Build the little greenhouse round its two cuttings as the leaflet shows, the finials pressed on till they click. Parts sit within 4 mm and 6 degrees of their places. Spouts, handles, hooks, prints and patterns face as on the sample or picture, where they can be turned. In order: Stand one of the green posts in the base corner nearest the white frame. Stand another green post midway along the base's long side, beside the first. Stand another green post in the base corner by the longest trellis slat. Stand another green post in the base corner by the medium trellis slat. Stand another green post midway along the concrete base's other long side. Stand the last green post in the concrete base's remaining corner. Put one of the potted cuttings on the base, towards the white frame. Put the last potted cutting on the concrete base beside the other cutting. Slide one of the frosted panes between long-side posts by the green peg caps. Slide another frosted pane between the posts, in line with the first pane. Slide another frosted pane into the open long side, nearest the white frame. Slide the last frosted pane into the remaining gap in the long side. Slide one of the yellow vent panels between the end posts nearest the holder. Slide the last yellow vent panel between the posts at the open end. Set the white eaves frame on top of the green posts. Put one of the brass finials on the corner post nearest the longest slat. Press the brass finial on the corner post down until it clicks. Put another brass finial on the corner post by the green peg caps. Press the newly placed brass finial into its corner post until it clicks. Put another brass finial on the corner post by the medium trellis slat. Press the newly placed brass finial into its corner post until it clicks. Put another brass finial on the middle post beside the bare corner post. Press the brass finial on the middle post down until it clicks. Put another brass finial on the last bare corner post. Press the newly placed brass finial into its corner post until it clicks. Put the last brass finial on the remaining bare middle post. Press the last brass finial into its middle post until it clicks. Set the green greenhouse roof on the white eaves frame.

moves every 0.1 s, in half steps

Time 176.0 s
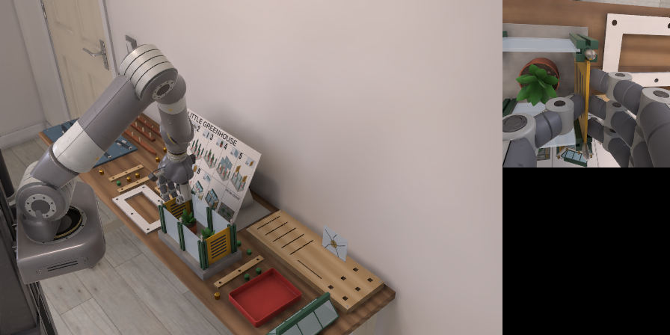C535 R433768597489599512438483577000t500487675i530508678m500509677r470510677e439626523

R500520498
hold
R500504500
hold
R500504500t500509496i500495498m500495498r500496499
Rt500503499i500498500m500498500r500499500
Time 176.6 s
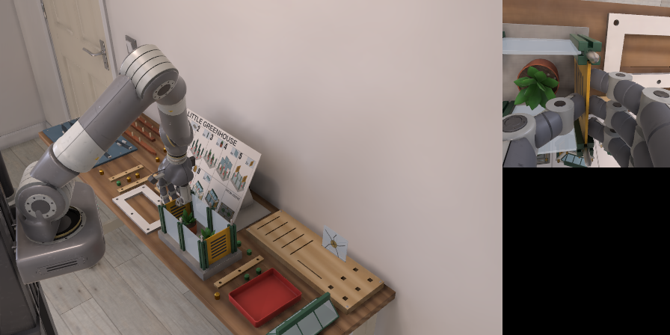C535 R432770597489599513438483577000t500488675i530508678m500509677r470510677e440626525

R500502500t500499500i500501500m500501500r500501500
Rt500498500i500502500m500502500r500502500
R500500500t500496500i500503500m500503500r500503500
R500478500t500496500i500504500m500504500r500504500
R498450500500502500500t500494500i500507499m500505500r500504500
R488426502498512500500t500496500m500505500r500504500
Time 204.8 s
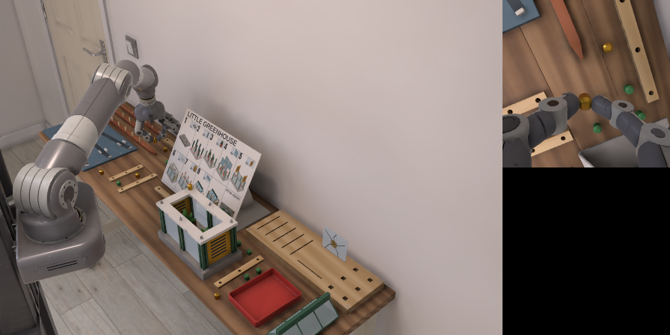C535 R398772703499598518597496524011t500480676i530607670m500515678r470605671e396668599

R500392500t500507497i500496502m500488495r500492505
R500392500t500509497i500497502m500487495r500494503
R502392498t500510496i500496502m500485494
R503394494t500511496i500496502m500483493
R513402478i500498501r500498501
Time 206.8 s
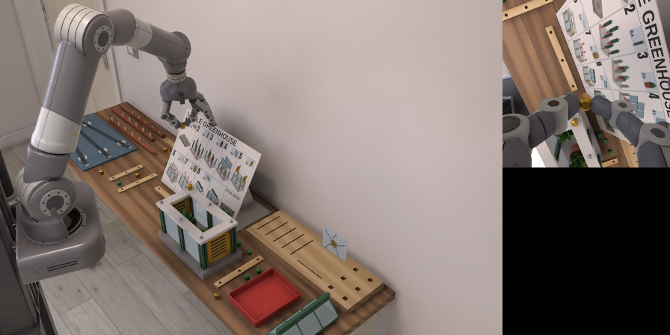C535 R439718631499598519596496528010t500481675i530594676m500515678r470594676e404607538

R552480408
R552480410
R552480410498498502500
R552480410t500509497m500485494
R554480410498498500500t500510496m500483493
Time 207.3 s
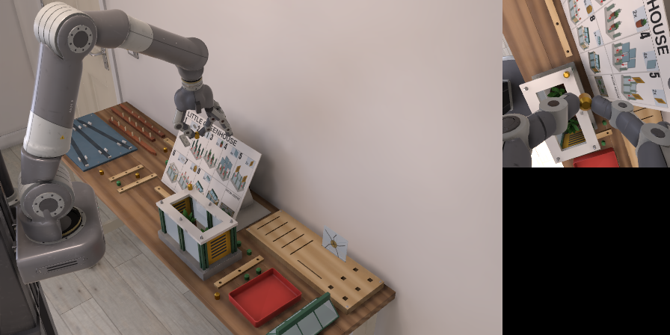C535 R454712605498598518595497530010t500481675i530594676m500515678r470594676e399602525

R554480410
R552480410
R552480410498498500500t500508497m500486494
R552480408t500507497m500488495
R552482408t500508497m500486494
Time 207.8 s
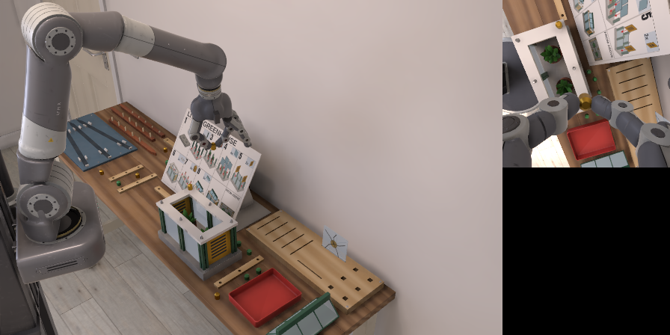C535 R467707582498598518595497531010t500481675i530594676m500515678r470594676e395599517

R552488410t500510496m500484493
R551502414498498500500
R538540438
R521580465
R508602485e552516497
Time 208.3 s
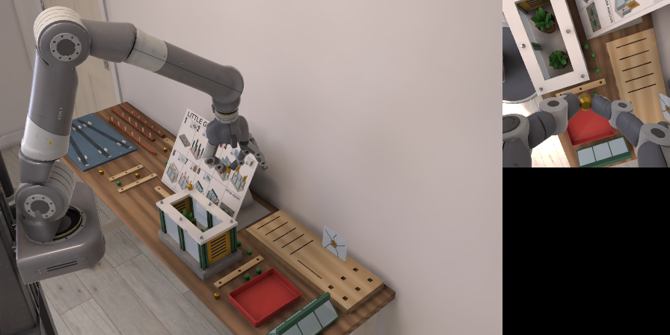C535 R478717562497598517595497532010t500481675i530594676m500515678r470594676e400601514

R501606496
R500606500
R498608502
R498606502
R498598502
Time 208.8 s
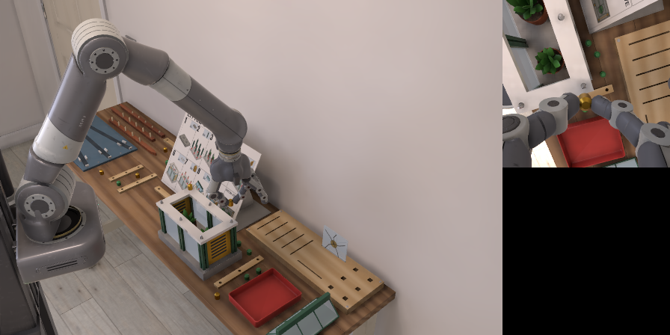C535 R478747562497598517595498532010t500481675i530594676m500515678r470594676e418608515

R498576500502500498500
R498550502
R498524500
Rt500508497m500486494
Rt500505499m500492497
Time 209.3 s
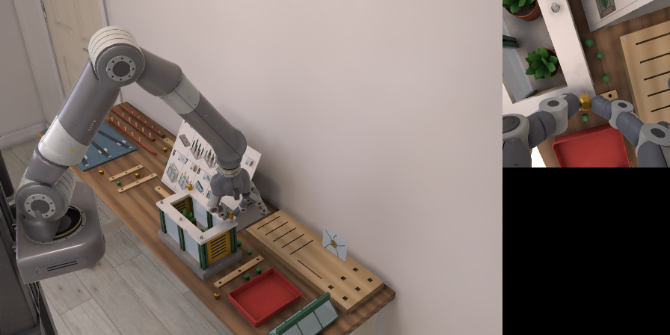C535 R478756562497598518595497532010t500481675i530594676m500515678r470594676e425613517

Rt500504499i500501500m500493498r500501500
R500502500i500502499r500502499
R500508500i500502499r500502499
R502516500i500502499r500502499
R502518500
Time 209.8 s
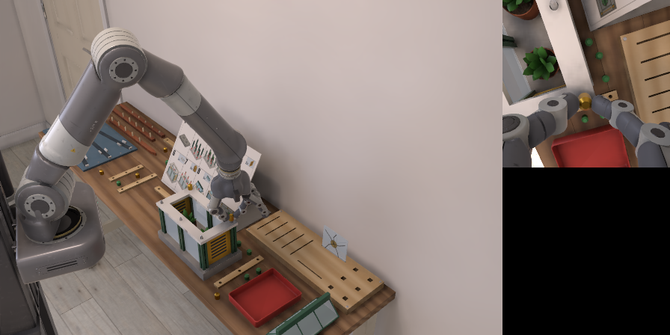C535 R478759562498598518595497532011t500480676i530596675m500515678r470596675e426614517

R500516500
hold
hold
R500500500
hold
Rt500503499m500495498
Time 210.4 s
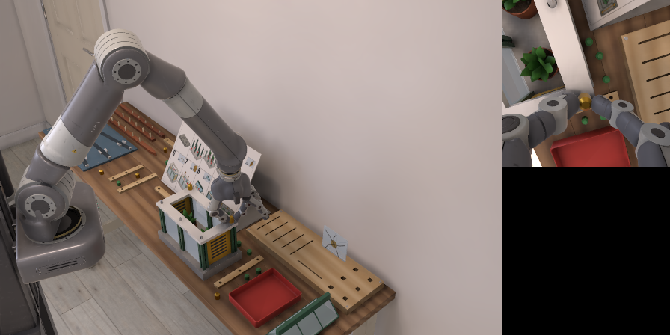C535 R478760562498598518595497532011t500480676i530597675m500515678r470597675e428615517

R500502500t500501499m500498499
Rt500499500m500501500
Rt500498500m500502500
R500496500t500497500m500503500
R500478500t500495500m500504500
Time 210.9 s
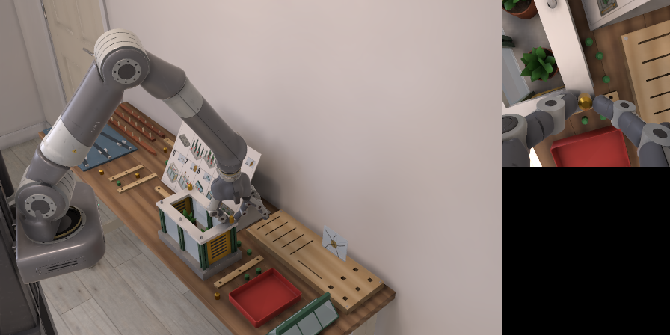C535 R478759562497598518595497532016t500478676i530597675m500518678r470597675e428615517

R496460499497500496500i500513493m500506500r500514493
R483468496494502483500t500498500i500519489m500504500r500517490
R471488494488502473500i500519488r500516490
R469500496488502471500i500515489r500514490
R475506495490502473500i500510492r500512491
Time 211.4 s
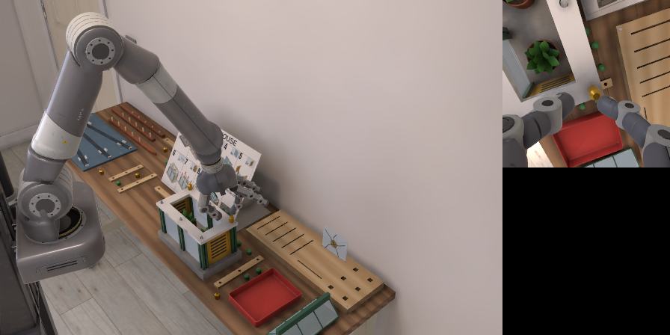C535 R473755561517598510593481531024t500475676i530619662m500522678r470618663e414607523

R483510496493500481500i500507494r500509493
R492514499r500505496
R498516500i500502498
R500516500
R500514500i500501499
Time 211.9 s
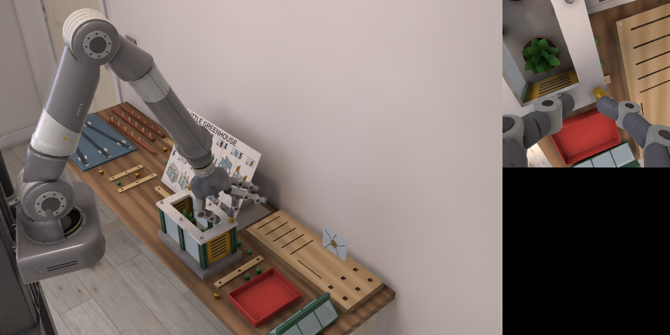C535 R472757561523597508592475532024t500475676i530624657m500522677r470624658e410606529

R498520498m500501501
R500524498r500501499
R498526498
R498526500m500502503
Rm500503504
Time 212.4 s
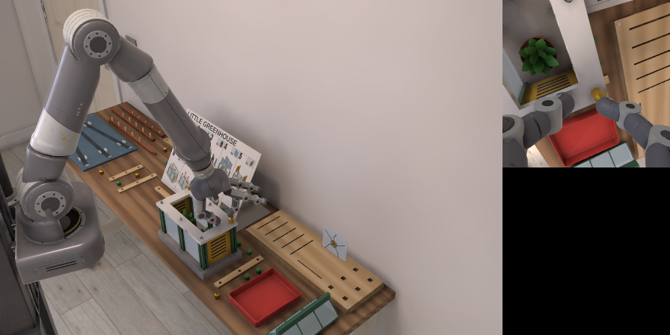C535 R472758561525596509591473532023t500475676i530624657m500521675r470623658e411607530

Rm500503505r500502498
hold
Rm500504506
R496506499m500505506
R497480496m500505506
R499474480497494506500m500504504
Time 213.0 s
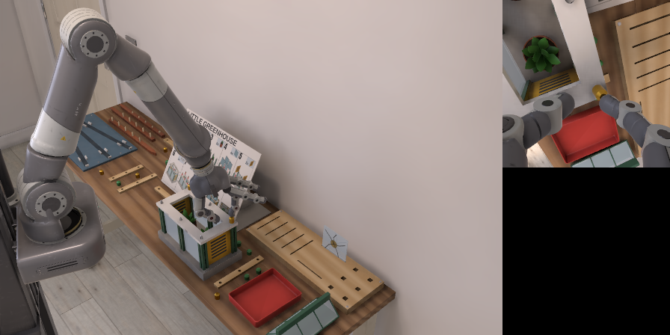C535 R472755560523597508591475533027t500475676i530624657m500526681r470623659e409606528

R496478456497484506500m500499499
R493502434497474508500m500497497
R493530420495470511500
R494548414495468511500e548516453
R494552410495466509500
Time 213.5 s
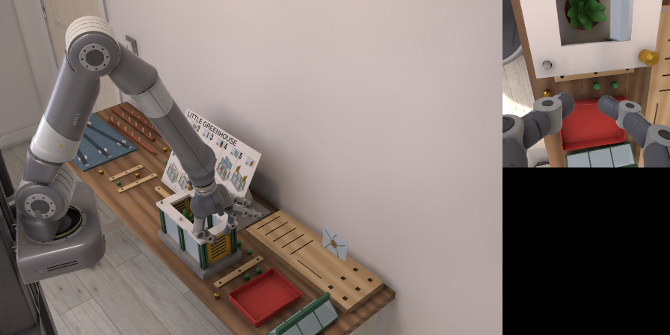C535 R470760542514599509583483553025t500475676i530625657m500523678r470623659e414606515

R492556412495468509500
R491566418493470507500
R495576434495474505500
R496586454494482503500
R496578470496490503500
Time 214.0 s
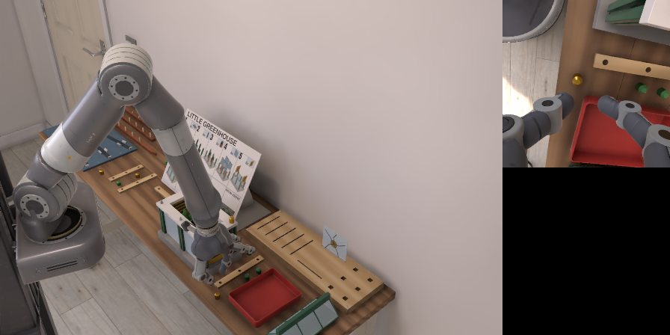C535 R467782522506600507566491574025t500475676i530625657m500523678r470623659e432618504

R498558488498496500500
R499534496
R500514500
hold
hold
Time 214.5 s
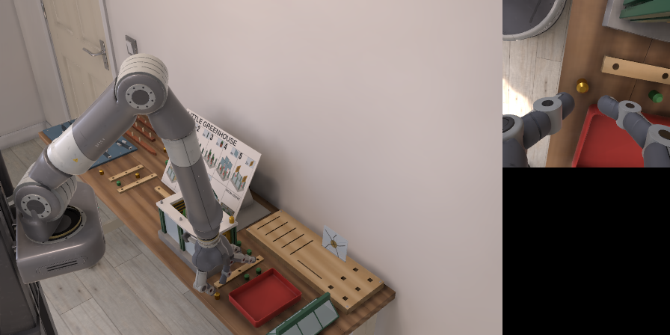C535 R468788521506600507565491575025t500475676i530625657m500523678r470623659e439624506

R498512500
R496526501
R498534502
R500532502500498500500
R500526500
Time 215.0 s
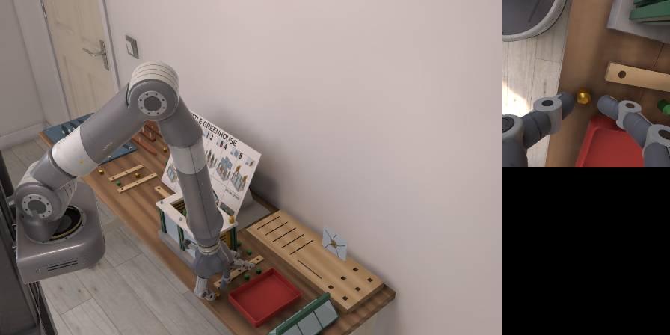C535 R467795521505600507565491576025t500475676i530625657m500523678r470623659e444629508

R498518500t500504500m500495500r500502498
R500510500t500505500m500494500
R500504500
R500502500t500505500m500494500
R500502500t500505500m500494500
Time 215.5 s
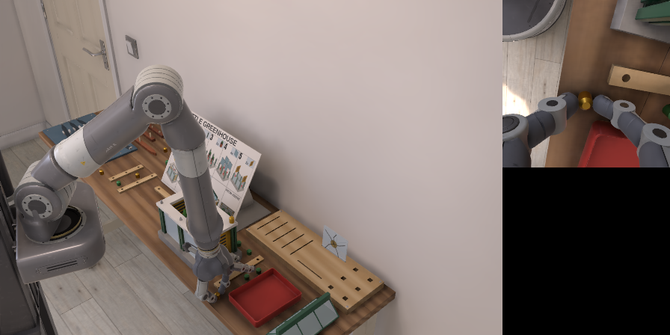C535 R467798521506600507565491576013t500480676i530625657m500517679r470622659e446631509

Rm500498499
Rt500503499i500499501m500494497r500502498
Rt500507497i500494505m500487494r500498501
Rt500510495i500493506m500481492r500494505
R500498500i500492506r500492506
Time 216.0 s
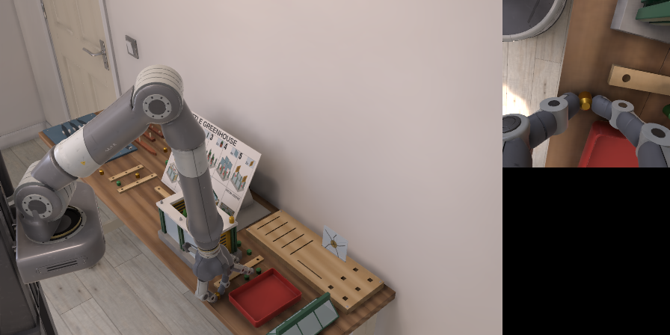C535 R467798521505600507565491576010t500481675i530619661m500515678r470616665e446632509

R500476500t500511496i500492506r500494505
R500448500i500492506r500495503
R498424500i500492505r500498501
R498408500i500492505r500498501
R500400500i500492505r500494503
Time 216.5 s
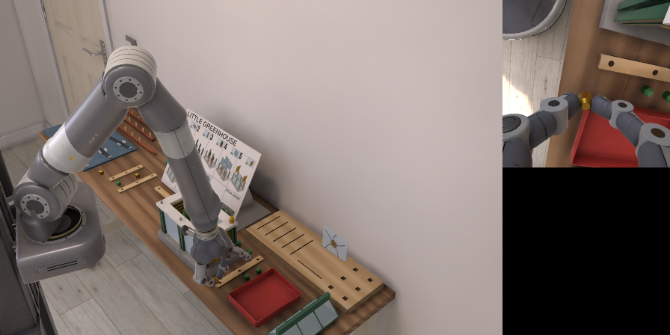C535 R467779521506600507565491576010t500482675i530608669m500515678r470608670e434619505

R499400504i500492505r500494504
R491406519500492502500i500492505r500494504
R483416539500484502500i500491504r500495503
R474436560500476502500r500499501
R466456575500470502500
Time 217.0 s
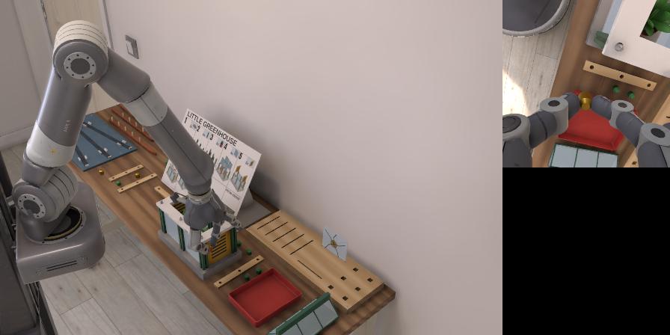C535 R462757531505600507553491584010t500482675i530595676m500515678r470602674e412605504

R464472578500468502500
R469484569500470500500i500499501r500504497
R478502549502480500500
R488516528502488502500
R497514510r500499501
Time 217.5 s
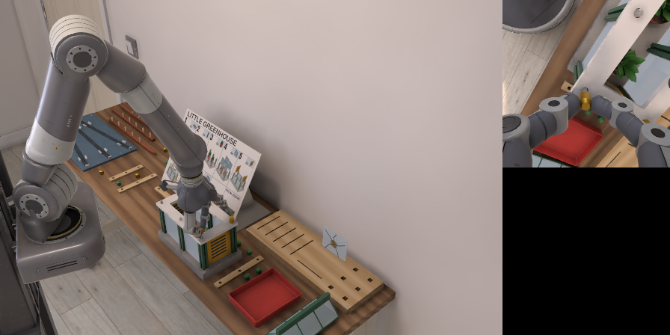C535 R456756545503600508535492593010t500482675i530594676m500515678r470606671e409604509

Rm500483493r500496502
hold
R498500500r500500499
R500502500r500498501
R500506500r500496502
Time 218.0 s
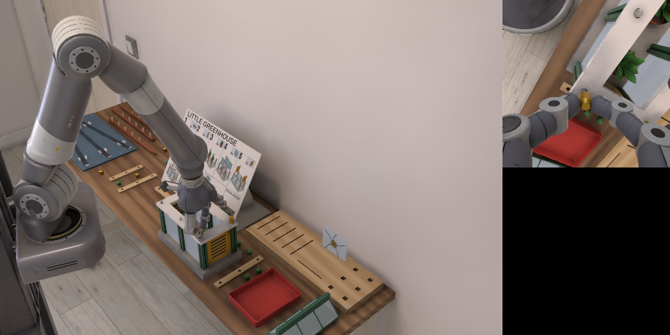C535 R456756545503600508535491593010t500482675i530594676m500515678r470602673e410604509

R500512500
R500514500
R502514500r500497501
R502510500
R500508500
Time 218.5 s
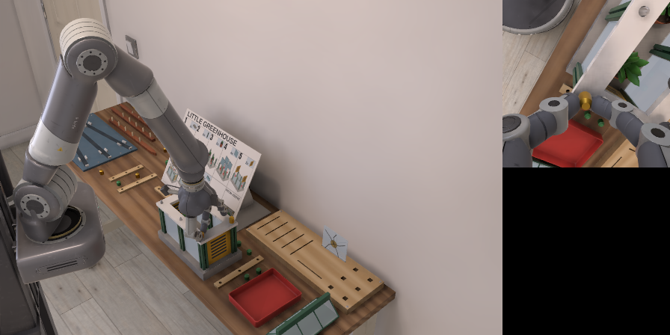C535 R457759545503600508536491593010t500482675i530594676m500515678r470597676e414606509

Rr500498501
R500502500
hold
hold
R500502500t500508497m500487495
Rt500503499m500496499
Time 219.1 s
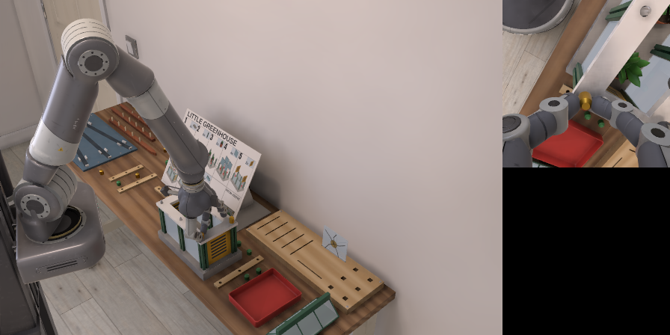C535 R457760545503600508535491593010t500482675i530594676m500515678r470595677e414606509

Rt500499500m500501500
R500496500t500498500m500502500
R500480500t500496500m500503500
R498466498t500495500m500504500
R492470487510500497500t500495500i500515492m500505500r500515492
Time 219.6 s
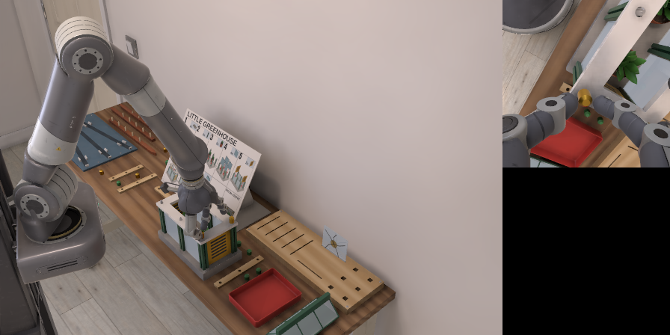C535 R456756545503600508535491593017t500478676i530594676m500519678r470595677e410604509

R488484473517500494500t500497500i500517491r500520488e465486462
R490498469519500493500i500520487r500521487e477492461
R493508475515500494500i500516489r500516489
R496514484510500497500i500514490r500511491
R499514494r500507494
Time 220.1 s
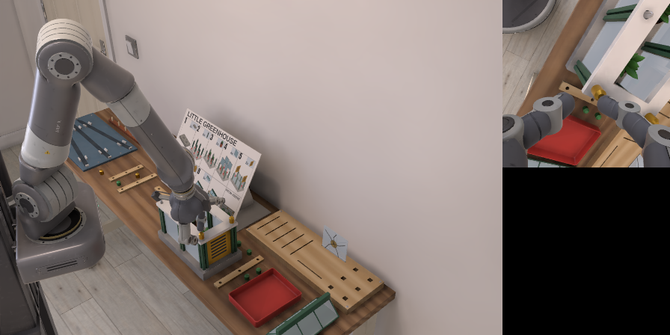C535 R454756539509597522535476591024t500475676i530620661m500522678r470621660e406603499

R498514498i500504496
R498514500r500505496
R498514500i500503497
R498518500
R498522500i500505496m500501502
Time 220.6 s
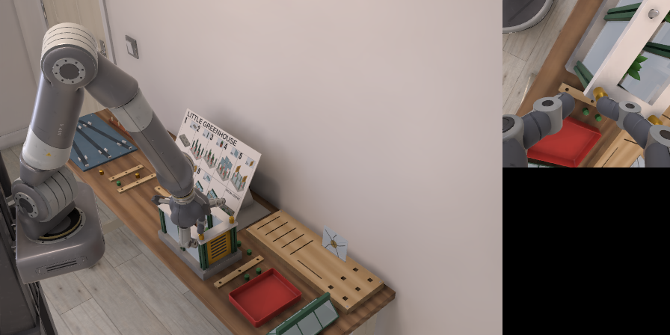C535 R454758539509597523534475591023t500475676i530621661m500521676r470624657e409604497

R498524500i500505496
R498524498m500502504
Ri500501499m500502505
Ri500501499m500502506
hold
